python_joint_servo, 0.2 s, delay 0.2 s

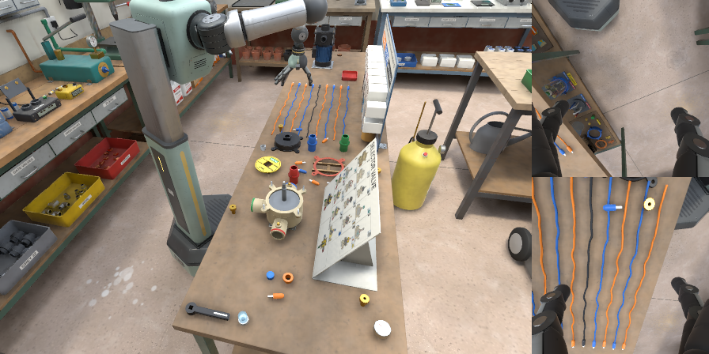R joints 103 39 -114 99 -70 9 16, 538 -217 215, -2 5 -100, -69 72 4, 124, tips 0 -72 145, 23 103 129, 0 70 147, -23 103 129. L joints 125 55 -128 121 -74 13 61, 454 305 286, 0 0 -100, 0 100 0, 125, tips 0 73 145, 23 -103 129, 0 -70 147, -23 -103 129. Torso joints 821. Base. Camera -599 -1140 857, 52 55 -65, 69 -72 -5
right.servo_j([1.793, 0.685, -1.997, 1.729, -1.230, 0.160, 0.272])
right.gripper.move(0.124)
right.move_thumb(0.000, -0.072, 0.145)
right.move_index(0.023, 0.103, 0.129)
right.move_middle(0.000, 0.070, 0.147)
right.move_ring(-0.023, 0.103, 0.129)
left.servo_j([2.187, 0.956, -2.228, 2.104, -1.285, 0.219, 1.071])
left.gripper.move(0.125)
left.move_thumb(0.000, 0.073, 0.145)
left.move_index(0.023, -0.103, 0.129)
left.move_middle(0.000, -0.070, 0.147)
left.move_ring(-0.023, -0.103, 0.129)
torso.move(0.821)
base.move(0.000, 0.000, 0.000)

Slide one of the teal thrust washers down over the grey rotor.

right.servo_j([1.780, 0.952, -2.018, 1.911, -1.253, 0.062, 0.716])
right.gripper.move(0.094)
right.move_thumb(0.000, -0.058, 0.145)
right.move_index(0.023, 0.102, 0.129)
right.move_middle(0.000, 0.052, 0.147)
left.servo_j([2.193, 0.956, -2.226, 2.104, -1.290, 0.226, 1.070])
left.gripper.move(0.095)
left.move_thumb(0.000, 0.058, 0.145)
left.move_middle(0.000, -0.053, 0.147)
torso.move(0.818)
base.move(0.000, 0.000, 0.001)
